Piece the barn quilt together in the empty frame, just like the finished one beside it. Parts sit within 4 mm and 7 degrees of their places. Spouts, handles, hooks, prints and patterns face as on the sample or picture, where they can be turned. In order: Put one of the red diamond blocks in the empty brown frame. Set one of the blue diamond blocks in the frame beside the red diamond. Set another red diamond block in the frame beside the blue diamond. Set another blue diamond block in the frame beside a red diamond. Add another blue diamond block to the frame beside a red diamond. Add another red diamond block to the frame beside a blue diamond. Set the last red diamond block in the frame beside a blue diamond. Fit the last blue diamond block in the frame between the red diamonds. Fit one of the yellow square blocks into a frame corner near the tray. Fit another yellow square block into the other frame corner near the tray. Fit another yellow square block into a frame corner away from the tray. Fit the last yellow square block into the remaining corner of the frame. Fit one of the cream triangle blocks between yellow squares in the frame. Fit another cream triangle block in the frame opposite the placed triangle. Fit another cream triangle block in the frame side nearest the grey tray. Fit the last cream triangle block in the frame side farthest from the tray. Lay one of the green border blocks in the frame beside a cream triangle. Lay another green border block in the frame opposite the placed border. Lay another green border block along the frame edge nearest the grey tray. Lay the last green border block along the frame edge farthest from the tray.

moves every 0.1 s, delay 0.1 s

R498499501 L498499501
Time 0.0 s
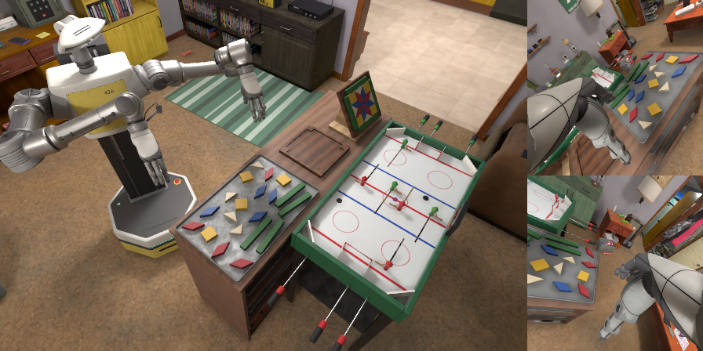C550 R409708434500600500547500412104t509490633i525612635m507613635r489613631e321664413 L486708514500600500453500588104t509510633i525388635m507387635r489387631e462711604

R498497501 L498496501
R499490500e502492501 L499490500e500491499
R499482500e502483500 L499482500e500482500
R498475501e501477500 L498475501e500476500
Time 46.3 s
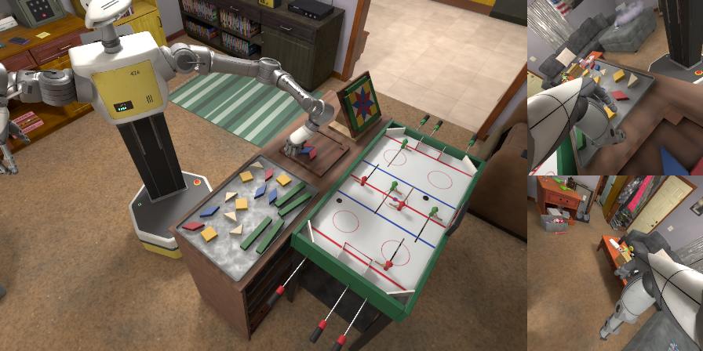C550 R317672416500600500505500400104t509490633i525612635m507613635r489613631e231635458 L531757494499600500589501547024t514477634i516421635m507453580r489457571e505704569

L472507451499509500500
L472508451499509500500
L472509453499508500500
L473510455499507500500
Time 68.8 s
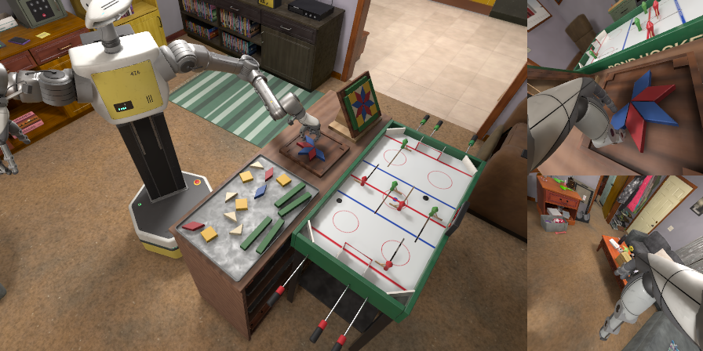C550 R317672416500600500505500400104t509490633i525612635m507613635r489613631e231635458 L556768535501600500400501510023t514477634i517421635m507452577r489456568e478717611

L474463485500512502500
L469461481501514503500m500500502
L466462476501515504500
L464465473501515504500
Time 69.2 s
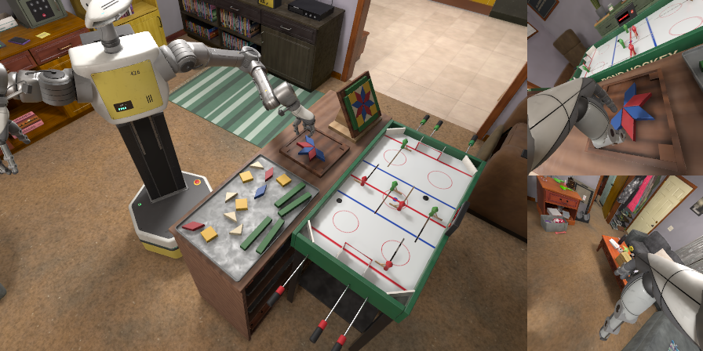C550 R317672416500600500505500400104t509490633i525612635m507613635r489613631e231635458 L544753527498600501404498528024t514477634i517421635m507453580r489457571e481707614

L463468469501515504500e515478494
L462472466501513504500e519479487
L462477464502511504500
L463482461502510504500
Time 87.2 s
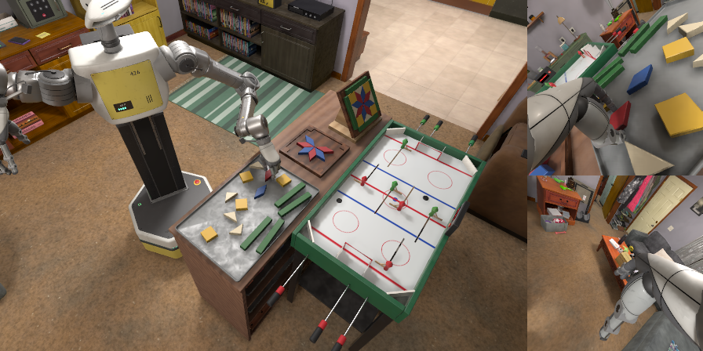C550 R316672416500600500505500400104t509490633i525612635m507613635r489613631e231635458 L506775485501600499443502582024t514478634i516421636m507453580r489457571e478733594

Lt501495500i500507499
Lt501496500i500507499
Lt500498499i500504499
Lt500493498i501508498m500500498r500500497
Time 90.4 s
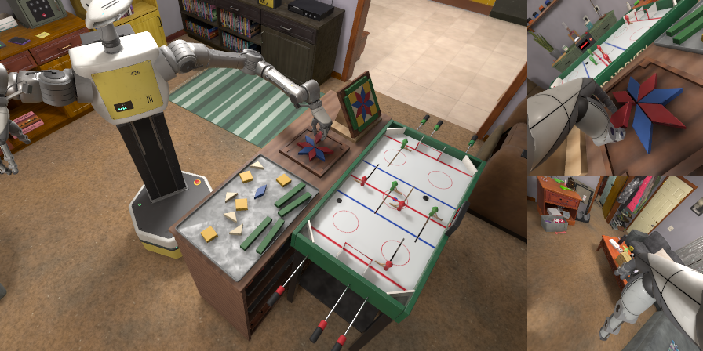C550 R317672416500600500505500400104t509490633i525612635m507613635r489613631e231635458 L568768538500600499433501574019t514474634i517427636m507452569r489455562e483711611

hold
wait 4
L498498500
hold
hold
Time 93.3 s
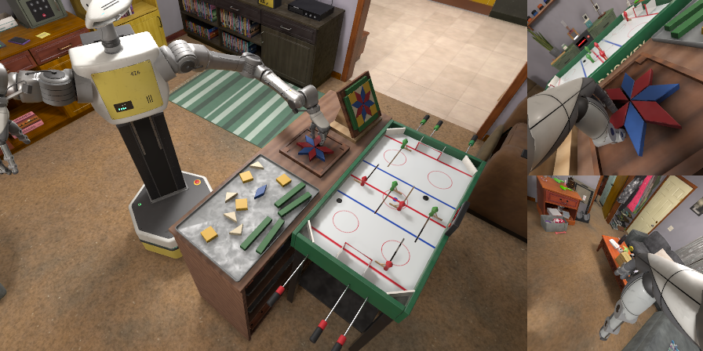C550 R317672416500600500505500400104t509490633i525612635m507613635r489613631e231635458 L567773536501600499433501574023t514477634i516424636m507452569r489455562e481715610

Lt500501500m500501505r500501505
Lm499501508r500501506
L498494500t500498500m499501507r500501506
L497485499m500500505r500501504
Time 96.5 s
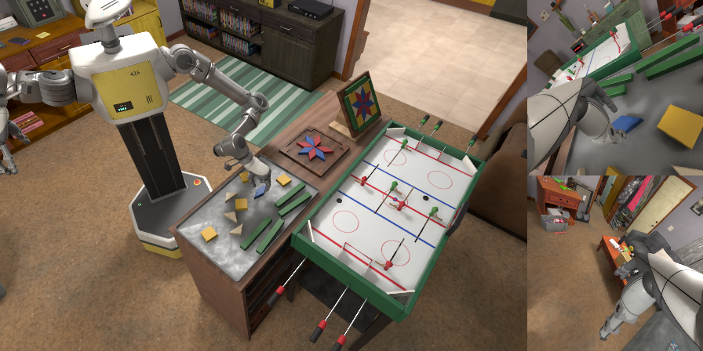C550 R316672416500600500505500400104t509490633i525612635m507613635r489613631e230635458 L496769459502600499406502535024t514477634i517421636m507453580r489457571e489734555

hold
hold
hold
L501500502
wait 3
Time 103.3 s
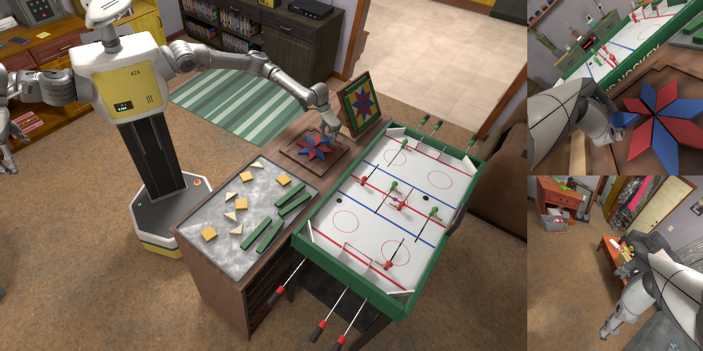C550 R317672416500600500505500400104t509490633i525612635m507613635r489613631e231635458 L578767533501600499432502573018t515474634i517427635m507452570r489454562e490708603

L499504500t500492499
L499508500501500500500t500491498
L499510500t500491498
L499509500t500492498
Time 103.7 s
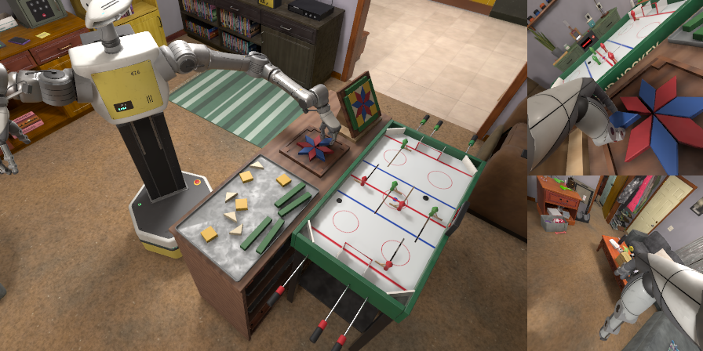C550 R317672416500600500505500400104t509490633i525612635m507613635r489613631e231635458 L578771533501600500432501573018t515474634i517427635m507452570r489454562e490710601

L499507501t500492498
L499503501t500492498
Lt500492499
L499499500t500492499
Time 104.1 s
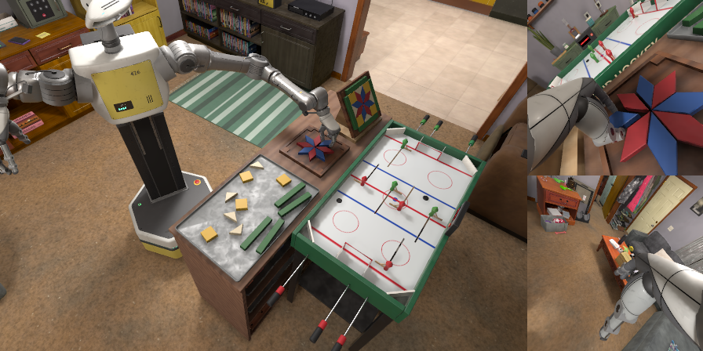C550 R317672416500600500505500400104t509490633i525612635m507613635r489613631e231635458 L578773533501600500432501573018t515474634i517427635m507452570r489454562e490711601

Lt500492499
Lt500491498
Lt499496499i500504499
Lt500501500i500501500
Li500499500
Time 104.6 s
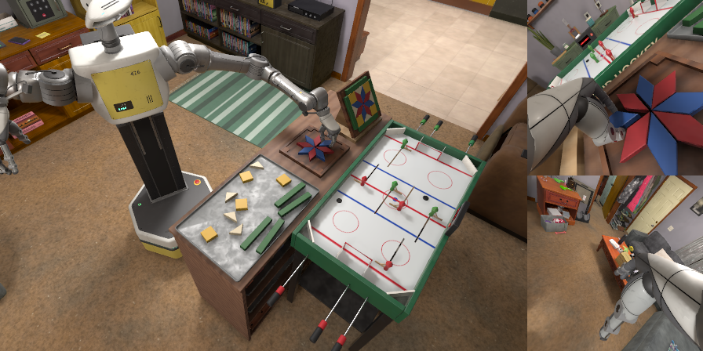C550 R317672416500600500505500400104t509490633i525612635m507613635r489613631e231635458 L578773533501600500432501573019t514475634i516427635m507452570r489454562e490711601

hold
Lt500501500i500499500
Li500499500
Lt499504500i500495500m500500501
Li500495500m500501505r500502504
Lt500502500m500500506r500502507
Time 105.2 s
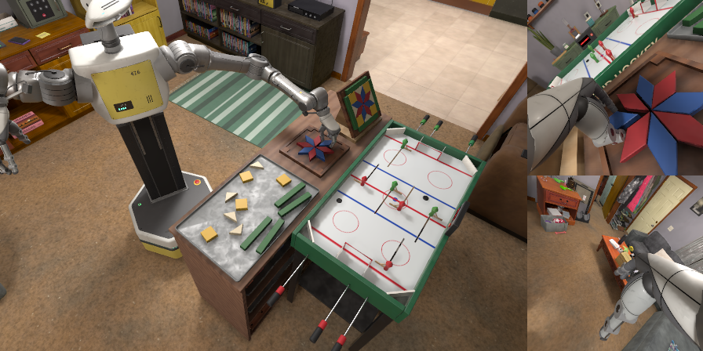C550 R317672416500600500505500400104t509490633i525612635m507613635r489613631e231635458 L578773533501600500432501573026t514479634i516421636m507453572r489455563e490711601

Lm500500506r500502507
L499498501500502500500t500499500m500500505r500501505
L501498502499507500500
L503499503499511500500m500500502
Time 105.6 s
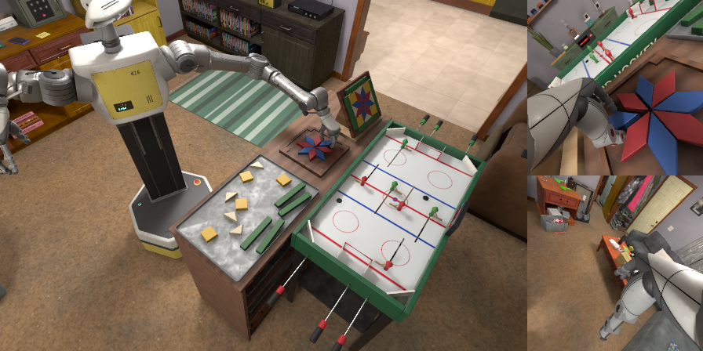C550 R317672416500600500505500400104t509490633i525612635m507613635r489613631e231635458 L578773533501600499435501576026t514479634i516420636m507453579r490457570e490710600

L506499504500515500500r500500501
L507499505500515500500m500500501
L507498505499511500500
L505498503499506500500
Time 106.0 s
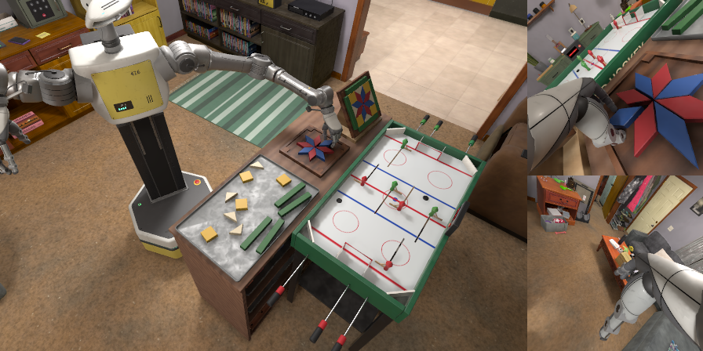C550 R317672416500600500505500400104t509490633i525612635m507613635r489613631e231635458 L582773535500600498451502587026t514479634i516420636m507453580r489457571e494708596

L502497501500503499500
L499498501
L498498501500500500500
hold
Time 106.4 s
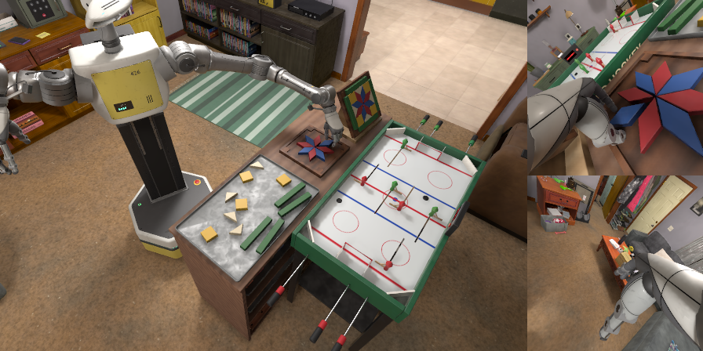C550 R317672416500600500505500400104t509490633i525612635m507613635r489613631e231635458 L582773535501600498453502588026t514479634i516420636m507453580r489457571e494708595

hold
Lt501496500i500504500
Lt501494500i500506500
Li500506500
Lt500498500i500502500
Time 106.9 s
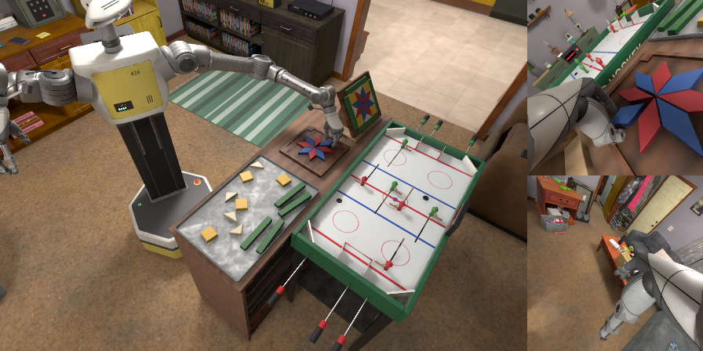C550 R317672416500600500505500400104t509490633i525612635m507613635r489613631e231635458 L582773535501600498453502588019t514474634i516424636m507453580r489457571e494708595

Lt500495499i500505499m500500499r500500499
Lt500499500i500502500m499500500r499500500
Lt500499500i500502500
Lt500495499i500506499m500500499r500500498
Lt500499500i499500500m500500501r501500500
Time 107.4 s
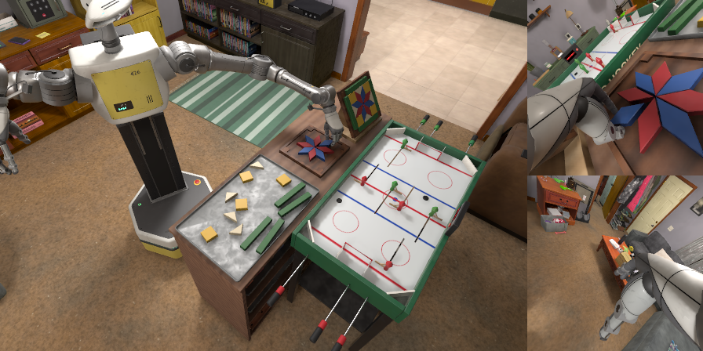C550 R317672416500600500505500400104t509490633i525612635m507613635r489613631e231635458 L582773535501600498453502588014t515471634i517428636m506453580r489457571e494708595

hold
L498499499
L497499499t500501500
L495498499
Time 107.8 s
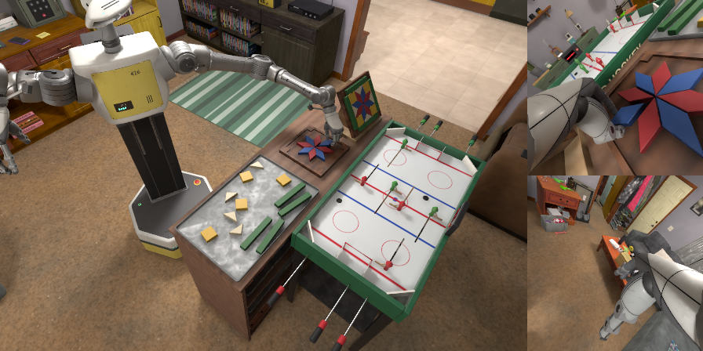C550 R317672416500600500505500400104t509490633i525612635m507613635r489613631e231635458 L582773535501600498453502588013t515470634i516428636m506453580r490457571e494708595

L492498498
L491498497
L490499496
L490499496
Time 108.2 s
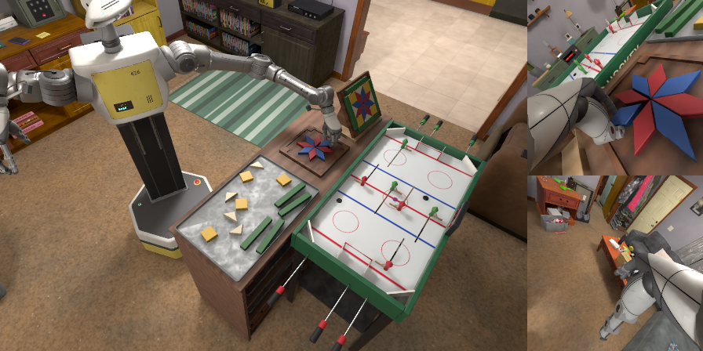C550 R317672416500600500505500400104t509490633i525612635m507613635r489613631e231635458 L579773534501600498453502588014t515471634i516428636m506453581r490457571e493708598

L491499497
L494498498
hold
L498499500
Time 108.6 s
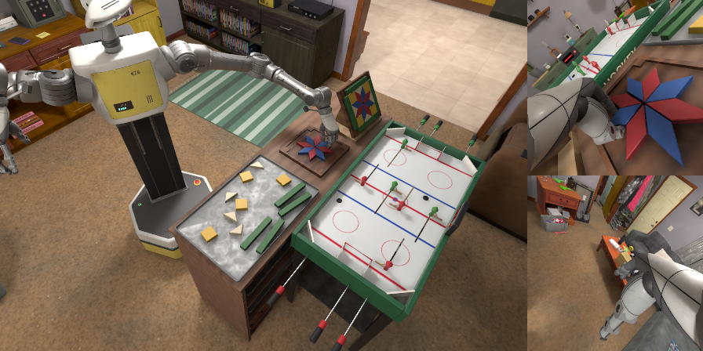C550 R317672416500600500505500400104t509490633i525612635m507613635r489613631e231635458 L577773532501600498453502588014t515471634i516428636m506453581r490457571e492708599

hold
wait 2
L500497501t499503500i500497500
L501495502t499507500i500493500
L498488499t498510500i500490500
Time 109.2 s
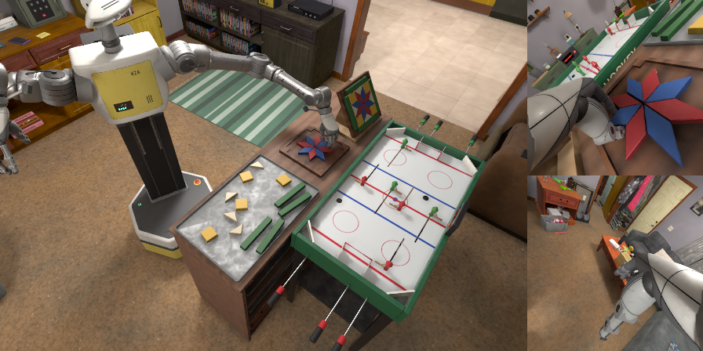C550 R317672416500600500505500400104t509490633i525612635m507613635r489613631e231635458 L577772532501600498453502588018t515474634i516425636m506453581r490457571e492708599

L493482495t498511500i500489500
L484474488t499508500i500492500
L475470481t499505500
L468468475
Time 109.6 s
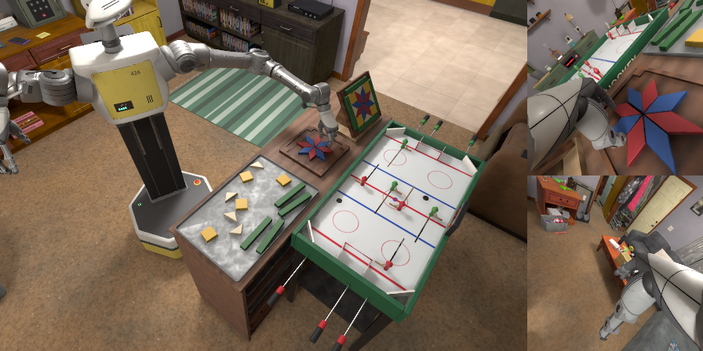C550 R317672416500600500505500400104t509490633i525612635m507613635r489613631e231635458 L571763527501600498453502588035t513485634i516414636m506453581r490457571e491703604

L465469471500499500500
L463470470
L462471469
L461473468500500501500
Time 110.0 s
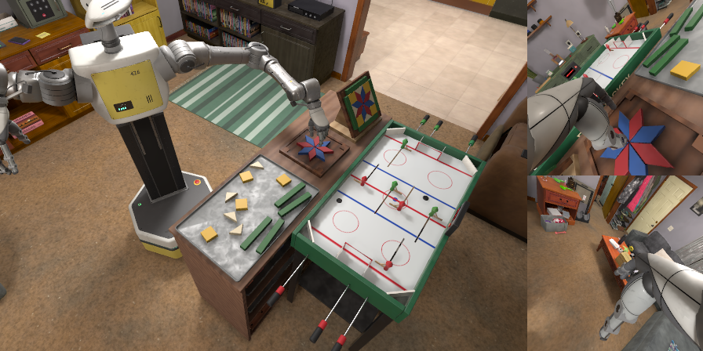C550 R317672416500600500505500400104t509490633i525612635m507613635r489613631e231635458 L556751515502600499452502588036t513486634i516413636m506453581r490457571e491699607

L461475467500499501500
L460478467500499501500
L459480466500499501500
L459483465501498501500
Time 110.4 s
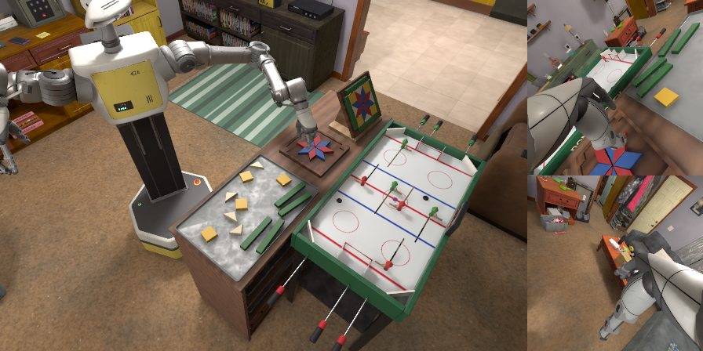C550 R317672416500600500505500400104t509490633i525612635m507613635r489613631e231635458 L540741500501600499451501587036t513486634i516413636m506453581r490457571e493698604

L459486465501498501500
L459489464502497502500
L459492463503497503500
L458493462504497504500
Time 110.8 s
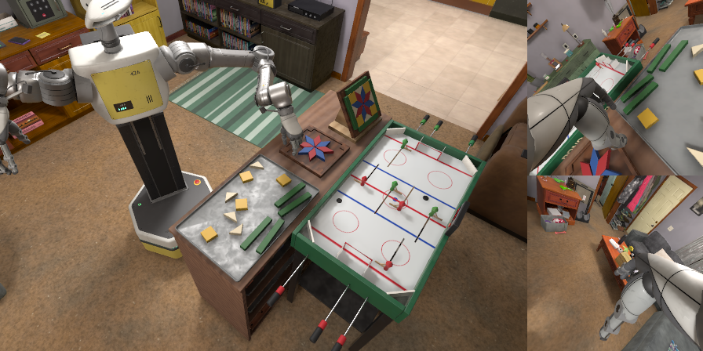C550 R317672416500600500505500400104t509490633i525612635m507613635r489613631e231635458 L523737485499600503447497585036t513486634i516413636m506453581r490457571e499699592

L458494462505496504500
L459495462505495504500
L460496462505496504500
L461500461504496504500
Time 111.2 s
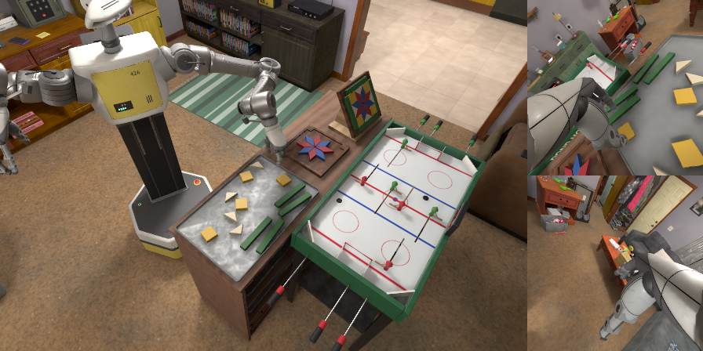C550 R317672416499600500505500400104t509490633i525612635m507613635r489613631e231635458 L506735468493599510442488580036t513486634i516413636m506453581r490457571e505704570

L461503461503496503500
L462508460501496501500
L463511461499497499500
L463515462497498498500
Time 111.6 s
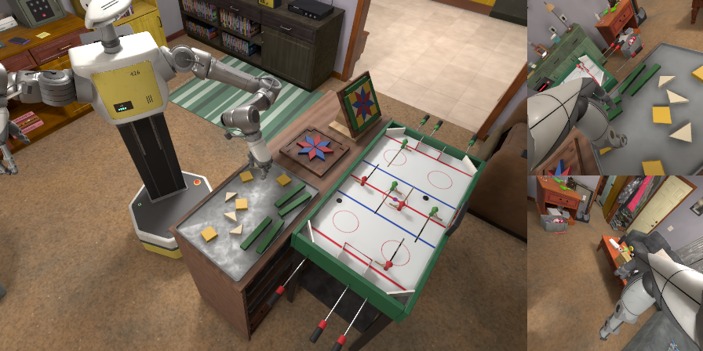C550 R316672415500600500505500400104t509490633i525612635m507613635r489613631e230635458 L490738451491599512437485576036t513486634i516413636m506453581r490457571e503712546

L464517463496498498500
L464519464496499497500
L464521464496499497500
L463522465496499497500
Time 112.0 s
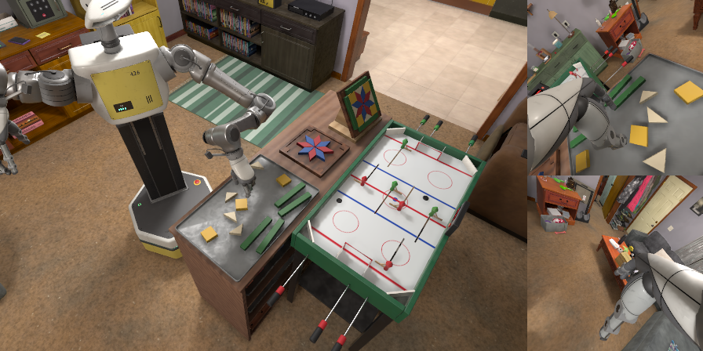C550 R316672415500600500505500400104t509490633i525612635m507613635r489613631e230635458 L475747435494600507435491576036t513486634i516413636m506453581r490457571e495722528

L463522466496499498500
L463522467496500498500
L463523468496500498500e474513469
L464523470497500497500e474510471
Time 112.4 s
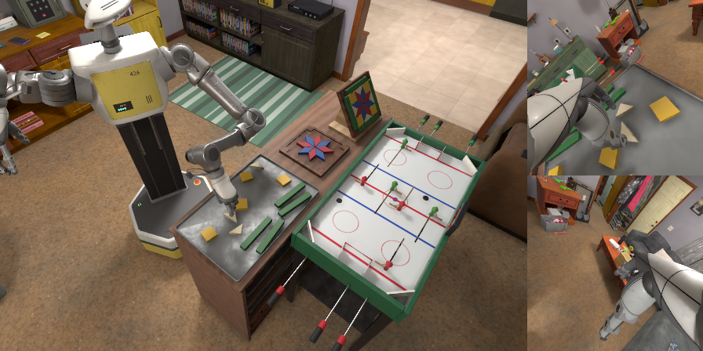C550 R316672415500600500505500400104t509490633i525612635m507613635r489613631e230635458 L459756419498600503434496575036t513486634i516413636m506453581r490457571e484729513

L467523472497501498500e474510474
L473521477497501499500e477509480
L480518483498500499500
L487514490498500499500
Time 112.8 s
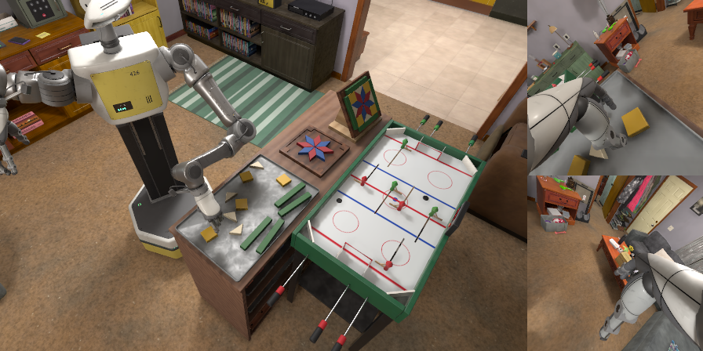C550 R316672415500600500505500400104t509490633i525612635m507613635r489613631e230635458 L447765409501600500435500576036t513486634i516413636m506453581r490457571e474732504

L493510495
L498506499
hold
hold
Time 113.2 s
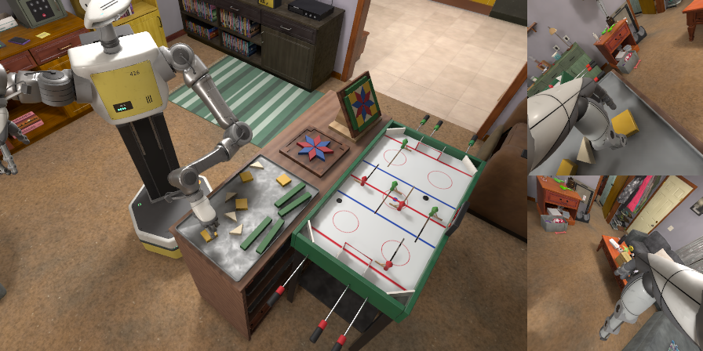C550 R316672415500600500505500400104t509490633i525612635m507613635r489613631e230635458 L445769407501600499435501576036t513486634i516413636m506453581r490457571e472734503

hold
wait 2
L502499502
hold
hold
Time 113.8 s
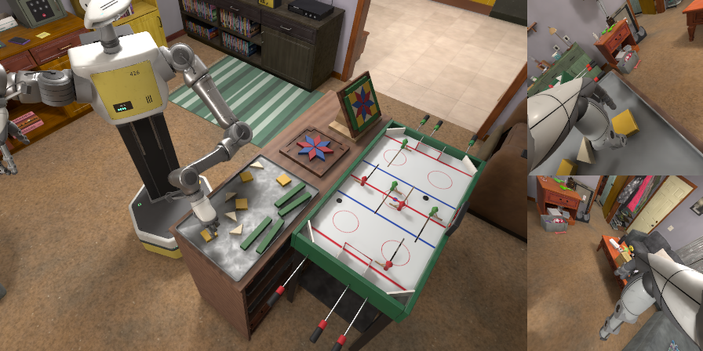C550 R316672415500600500505500400104t509490633i525612635m507613635r489613631e230635458 L446769407501600499435501576036t513486634i516413636m506453581r490457571e472734504

hold
L500504502
L500508502
L500511501
L500511501
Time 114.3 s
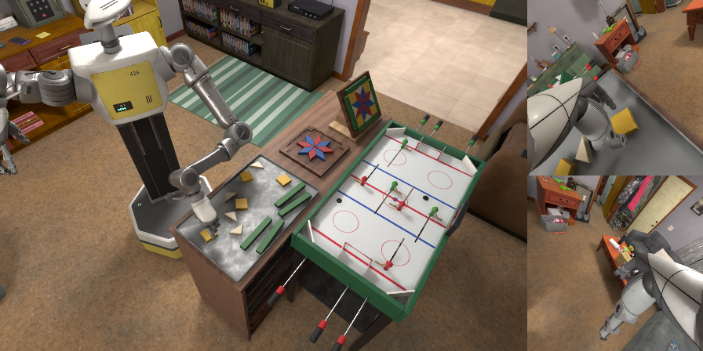C550 R316672415500600500505500400104t509490633i525612635m507613635r489613631e230635458 L446771407501600499435501576036t513486634i516413636m506453581r490457571e471735504

L500510501
L501507501
L500503501
hold
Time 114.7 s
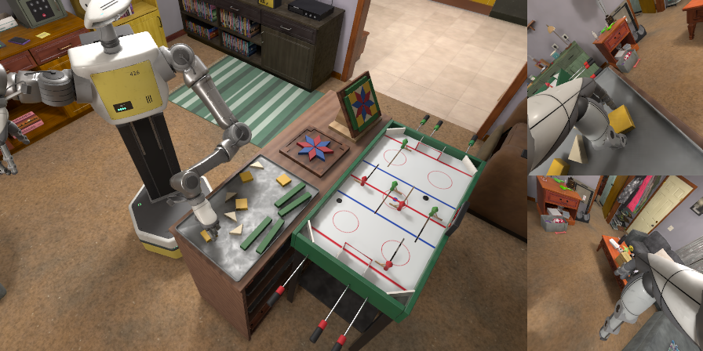C550 R316672415500600500505500400104t509490633i525612635m507613635r489613631e230635458 L446775407501600499435501576036t513486634i516413636m506453581r490457571e471736505

hold
hold
Lt501495500i500503500
Lt501494500i500505500
Li500505500
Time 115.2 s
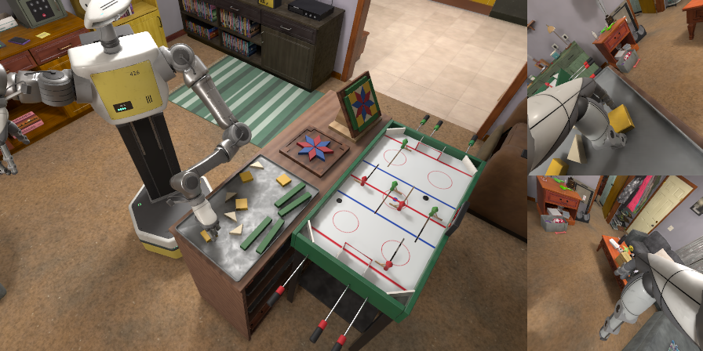C550 R316672415500600500505500400104t509490633i525612635m507613635r489613631e230635458 L446775407501600499435501576031t513482634i516416636m506453581r490457571e471736505

Lt501497500i500506500
Lt500500499i500503500
Lt500495499i500506499m500500497r500500498
Lt500494499i500506499r500500497
Lt501492500i501507499m500500496r500500497
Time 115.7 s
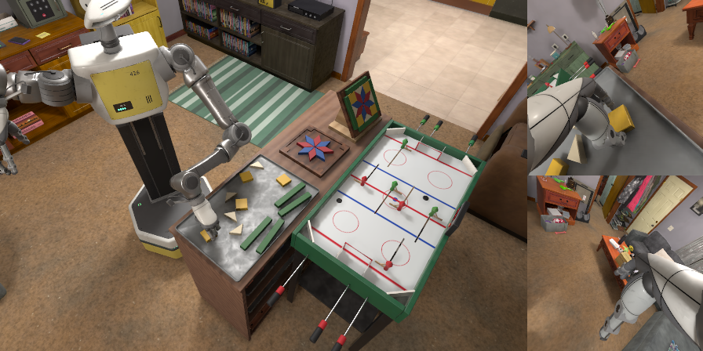C550 R316672415500600500505500400104t509490633i525612635m507613635r489613631e230635458 L446775407501600499435501576029t513481634i516419636m506453579r490457570e471736505

Lt501492499i501507499m500500497r500500497
Lt501492499m500500497r500500497
Lt500492499m501500497r500500497
L501494502t500493499m501500497r500500497
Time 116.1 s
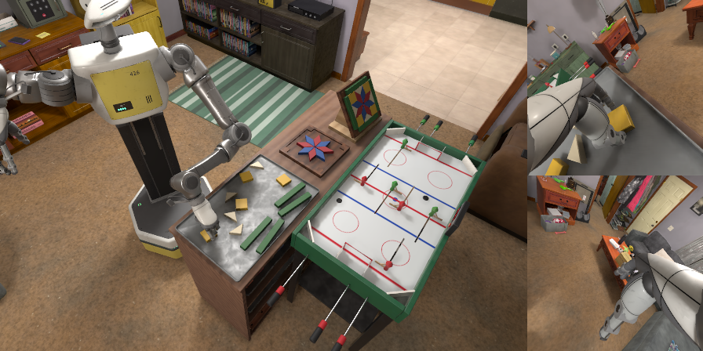C550 R316672415500600500505500400104t509490633i525612635m507613635r489613631e230635458 L446775407501600499435501576028t514480634i517419636m506453575r490457566e471736505

L503486502500499501500t500493499m500500497r500499498
L509478505502498502500e509490497
L517474510504497504500t500493499m500499498r499499499e514487499
L527475517505496505500e518488506
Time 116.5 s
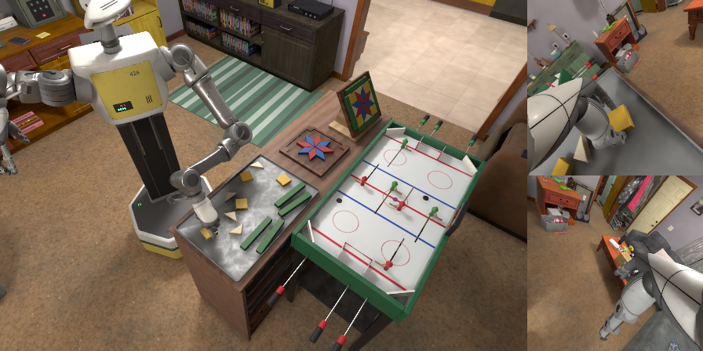C550 R316672415500600500505500400104t509490633i525612635m507613635r489613631e230635458 L448769408499600501433499575028t513481634i517419636m507453571r490456563e474733505

L537479524506495506500t500492499m500499498r500499499e522489515
L544485530507495506500
L546490533507496506500
L545492534505497505500
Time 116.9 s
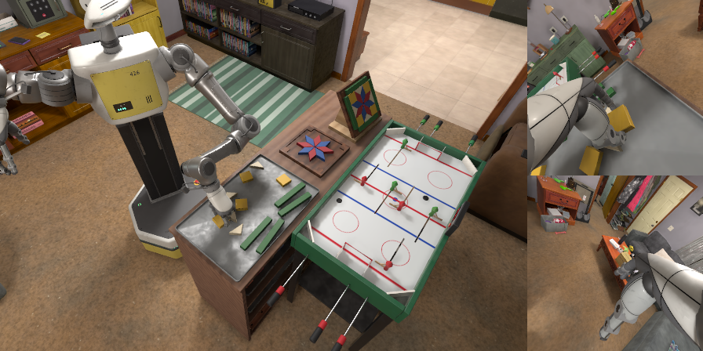C550 R316672415500600500505500400104t509490633i525612635m507613635r489613631e230635458 L463761419490599509429487569029t513481634i517419636m507452569r489455562e484729515

L544494535504498504500
L543495535504499503500e523488535
L543496536504499503500e522486536
L543497537503499503500e520486537
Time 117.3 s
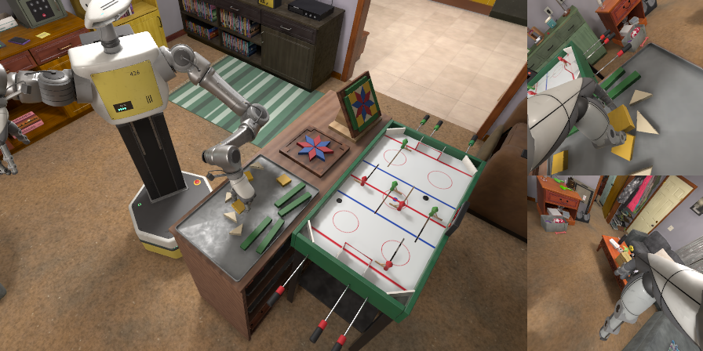C550 R316672415500600500505500400104t509490633i525612635m507613635r489613631e230635458 L481759434484598515429478567029t513481634i517419636m507452569r489455562e493725530

L543497538502499502500
L542497537502500501500
L541497538502500501500
L541497538
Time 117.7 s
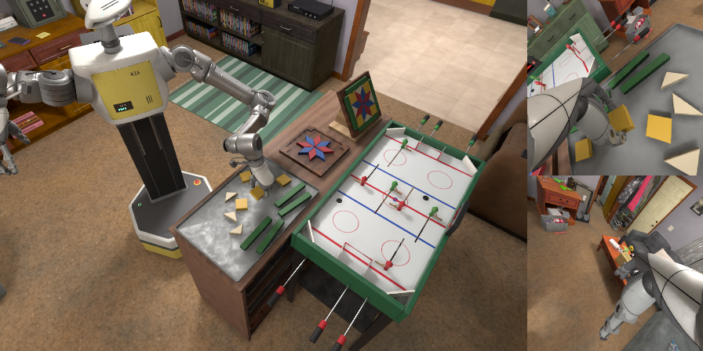C550 R316672416500600500505500400104t509490633i525612635m507613635r489613631e230635458 L499758449481597517429474565029t513480634i517419636m507452569r489455562e500719547

L541497538500501500500
L542498538499501498500
L542498537498501497500
L542499536497502496500
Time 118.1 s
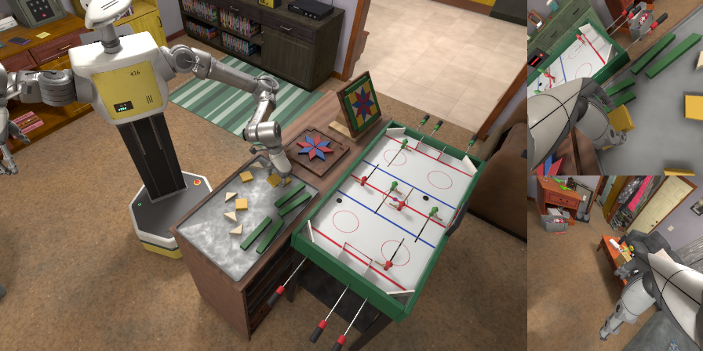C550 R317672416500600500505500400104t509490633i525612635m507613635r489613631e230635458 L517757465482597517429475566029t513480634i517419636m507452569r489455562e502712565

L542500535496502495500
L543501534494501494500
L545503533494500494500
L546505532494498494500
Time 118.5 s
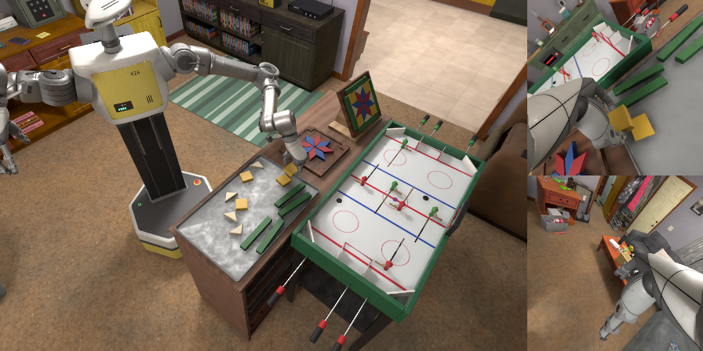C550 R317672416500600500505500400104t509490633i525612635m507613635r489613631e230635458 L535758480489599511429485569029t513480634i517419636m507452569r489455562e501706580

L545506530494497494500
L544507528495497494500
L543508527496496495500
L538508524497496496500e497499508
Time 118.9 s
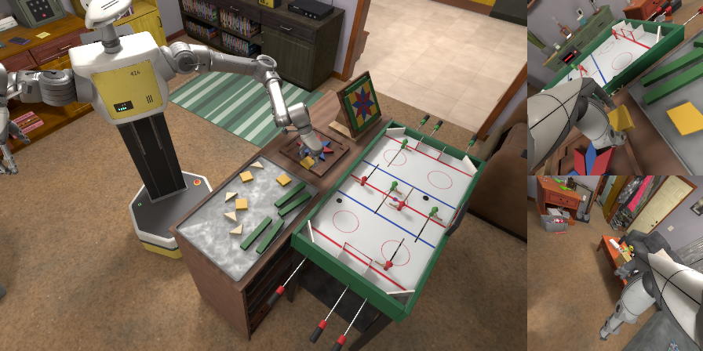C550 R317672416500600500505500400104t509490633i525612635m507613635r489613631e230635458 L555761492496600503426495567029t513480634i517419636m507452569r489455562e499705588

L530509520497497496500e498501504
L521508514498497497500
L512508509499498498500
L506506504
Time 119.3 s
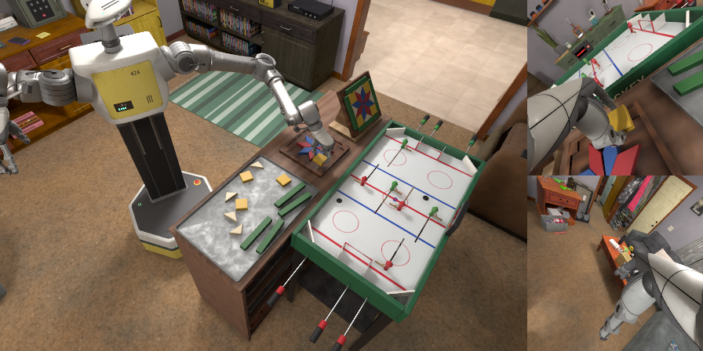C550 R317672416500600500505500400104t509490633i525612635m507613635r489613631e230635458 L567765499500600500423500564029t513480634i517419636m507452569r489455562e498706589

hold
hold
L498499501
hold
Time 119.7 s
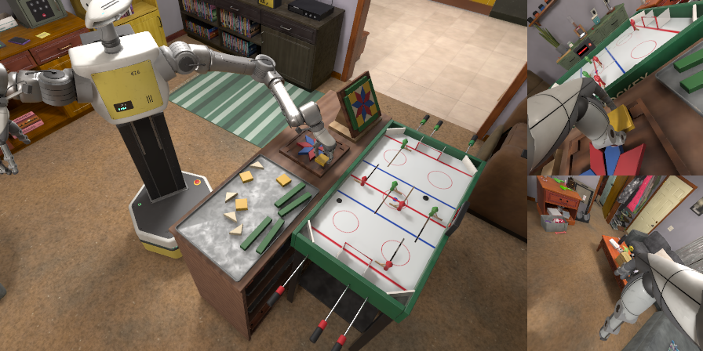C550 R317672416500600500505500400104t509490633i525612635m507613635r489613631e230635458 L568766500501600499423501564029t513480634i517419636m507452569r489455562e498706589

L499500501
L499503500
L500505501499499500500
L500505502
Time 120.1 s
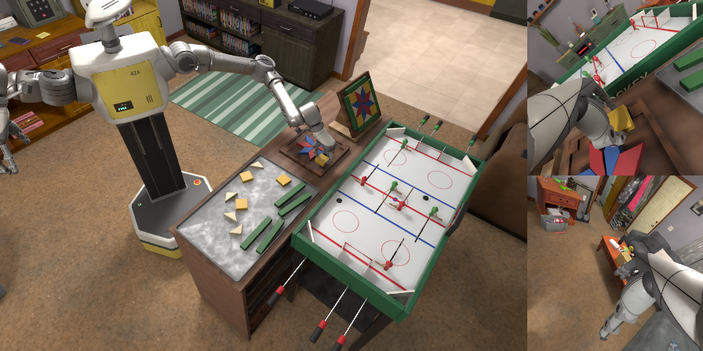C550 R317672416500600500505500400104t509490633i525612635m507613635r489613631e230635458 L568768500501600499423501564029t513480634i517419636m507452569r489455562e497708589

L501504503500500499500
L500502502
L500503501
L499505501
